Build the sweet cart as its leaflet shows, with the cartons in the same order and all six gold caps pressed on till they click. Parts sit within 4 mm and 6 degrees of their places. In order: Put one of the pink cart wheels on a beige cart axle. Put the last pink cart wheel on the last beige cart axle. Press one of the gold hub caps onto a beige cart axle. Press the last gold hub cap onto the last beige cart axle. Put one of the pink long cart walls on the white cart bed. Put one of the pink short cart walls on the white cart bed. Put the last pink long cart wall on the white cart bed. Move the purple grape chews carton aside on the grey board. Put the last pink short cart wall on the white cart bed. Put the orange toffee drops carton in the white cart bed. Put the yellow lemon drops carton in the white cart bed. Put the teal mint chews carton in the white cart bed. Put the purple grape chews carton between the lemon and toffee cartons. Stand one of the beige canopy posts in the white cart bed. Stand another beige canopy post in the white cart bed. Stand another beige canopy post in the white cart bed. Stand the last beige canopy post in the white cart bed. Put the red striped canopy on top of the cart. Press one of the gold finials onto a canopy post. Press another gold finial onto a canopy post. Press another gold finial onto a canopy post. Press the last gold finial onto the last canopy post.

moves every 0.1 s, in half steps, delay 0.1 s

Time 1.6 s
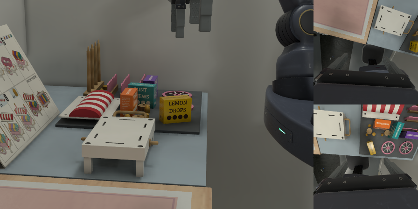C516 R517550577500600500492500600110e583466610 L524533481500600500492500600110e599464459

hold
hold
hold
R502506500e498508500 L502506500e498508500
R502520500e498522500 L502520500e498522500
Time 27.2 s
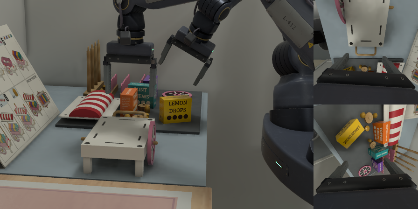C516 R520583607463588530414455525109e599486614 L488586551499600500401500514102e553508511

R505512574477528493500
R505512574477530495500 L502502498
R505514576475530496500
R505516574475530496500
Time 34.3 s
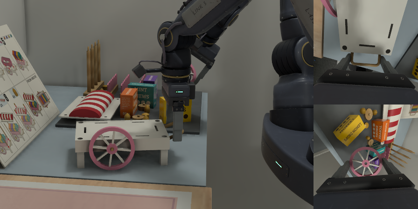C516 R521581603454579541416446510098e599485613 L516602526500600500489500599087e561496484

R501482439523476505500 L502498459500538500500
R501482439523476503500 L500498460500538500500
R501484439521478503500 L496498462500538500500
R501486439521480505500 L492498463500538500500
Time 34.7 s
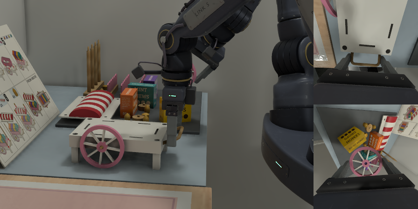C516 R521577590445570545418444486098e592485609 L515602517500600500519500598087e562495477

R501486439523478505500 L488498461500538500500
R501486437523478505500 L486498462500536500500
R501488437523478505500 L484498464500538500500
R501490437523478505500 L483498466500538500500
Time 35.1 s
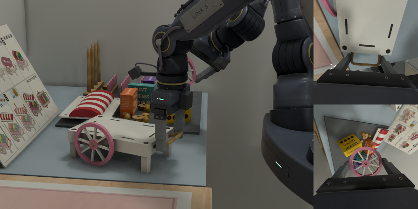C516 R521575578436562546423445467098e584484601 L513602510500600500542500591087e562497470

R498492436523478505500 L479498469500538500500
R498494436521478505500 L475498471500538500500
R498498436521478505500 L473498472500538500500
R499502437523476507500 L472498474500538500500
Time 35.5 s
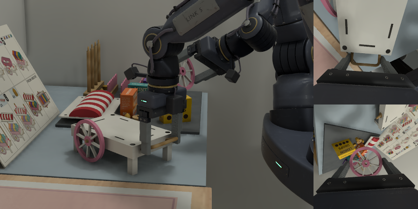C516 R520573562426550544433451444098e576484588 L507602502500600500570500572087e560499465

R497506438523476507500 L470498476500538500500
R497508438521478505500 L469498480500538500500
R495514438523478505500 L467498483500538500500
R495520440523478505500 L465498485500538500500
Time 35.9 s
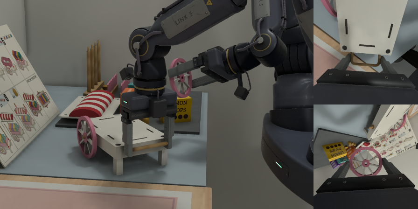C516 R519575548417540538447460426098e570487574 L500602497500600500587500549087e557502462

R494526444523478505500 L464498487500538500500
R492532449521478505500 L464498491500538500500
R491538455521478505500 L463498495500540500500
R490544463521478505500 L463498495500538500500
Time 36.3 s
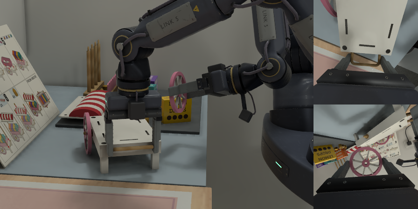C516 R517581536410531530461473412098e565494558 L492602494500600500598500522087e553507460

R489550469523476505500 L465498499500534500500
R488554473523476505500 L472498502500530500500
R489554481521478505500 L478498503500524500500e481524495
R490554487521480503500 L482498503500520500500e483520496
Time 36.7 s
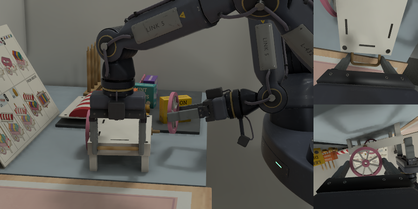C516 R515591530405524520476486404098e561503543 L485602493500600500600500500087e548512459

R491548493519482503500 L490498501500512500500
R491538497515484504500
R492520501
R492506503502498500500
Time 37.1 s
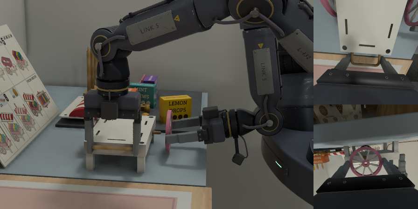C516 R512602528402519509491500400098e558514533 L482602494500600500600500491087e546514459

R494498503
hold
hold
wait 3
R503500504 L501498506
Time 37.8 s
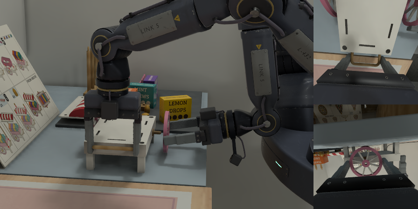C516 R511602528402519509491500400098e557514533 L482602494500600500600500491087e546514459

hold
hold
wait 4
R501500504
R497500507
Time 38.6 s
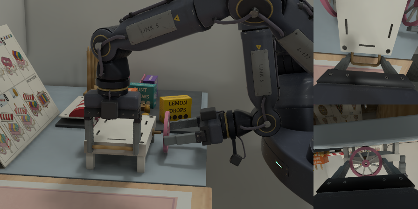C516 R511603528402519509491500400098e557515533 L482602494500600500600500491087e546515459

R495502507
R495502507
R495502507
R493500505
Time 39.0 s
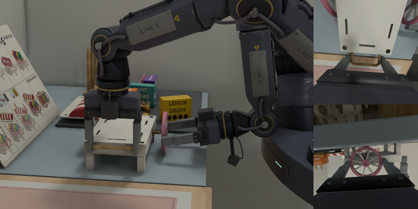C516 R510603529402519509491500400098e556515533 L482602494500600500600500491087e546515459

R492498503
R492498503
R492498503
R490498503 L502498502
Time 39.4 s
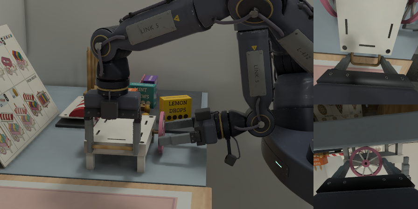C516 R508603530402519509491500400098e555515534 L482602494500600500600500491087e546515459

R490498501
R492498501
R492498501
R492498503
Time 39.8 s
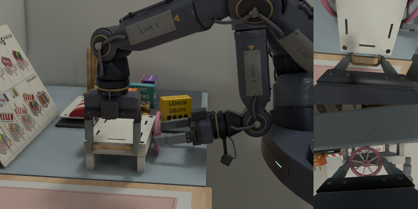C516 R505603530402519509491500400098e555515535 L482602494500600500600500491087e546515459

R492498503
hold
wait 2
R502498502500500500512
hold
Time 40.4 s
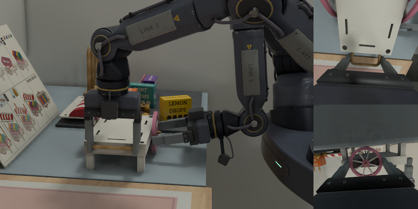C516 R504603530402519509491500400098e554515536 L482602494500600500600500491087e546514459

hold
hold
hold
hold
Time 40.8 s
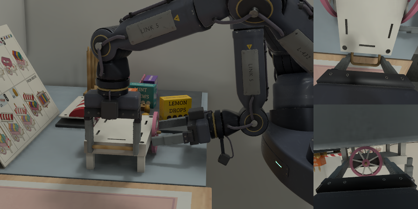C516 R504603530402519509491500400110e554515536 L482602494500600500600500491087e546514459

R520484499 L502498502500502500515
R536470499498502500460
R533460501489508496460
R521458505480516491460
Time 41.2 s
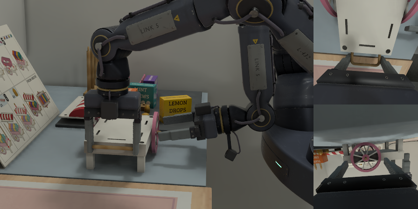C516 R509599530403520510489499401110e557512536 L482602494500600500600500490092e546514459

R514454510476522487500
R512452514474522486500 L500492502
R513450518472524486500 L502464502
R511452523474524486500 L502432502500496500460
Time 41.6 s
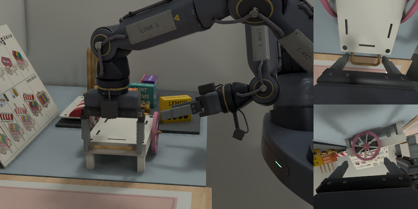C516 R512589532407532520473482405110e561500549 L482601494500600500599500490102e546514459

R508456525474522488500 L501428504500484500460
R504458530472522488460 L499434506500472502460
R501462534472524486460 L498440510500466502500
R498464539472524486466 L494438515502464502500
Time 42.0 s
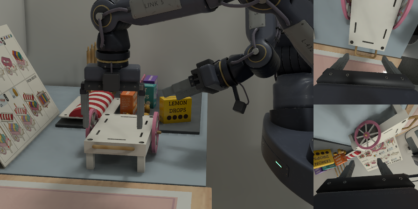C516 R513580538416546527455467417061e566491565 L482586495499600500600501505094e550509461

R494470543474522488500 L489444522502464500460
R493474546474524486500 L486444528500462500460
R491480548474524486500 L483452537500462502460
R489482548472524486500 L478458542502462502460
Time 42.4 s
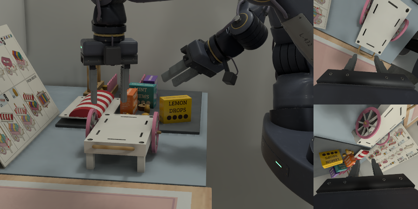C516 R511574547426560531438458434034e571486582 L479574500499600501595501532045e551507466

R487486550472522486500 L477466546502464502462
R487490548474522488500 L475474548500464502500
R487492548474524488500 L474480554500462502500
R485494549472524486500 L472486555502462502500
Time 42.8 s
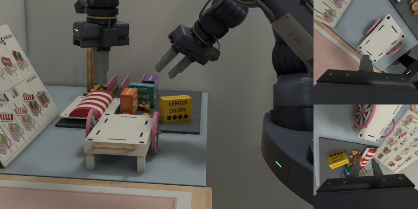C516 R508571557438573528424453456034e577485595 L473567510497600502582502557000e547508475

R485496547472522486500 L472492553502464502500
R485498547474522486500 L470498555502462502500
R485502547474524486500 L472506555502462502500
R483502547472524486500 L474514553502464502500
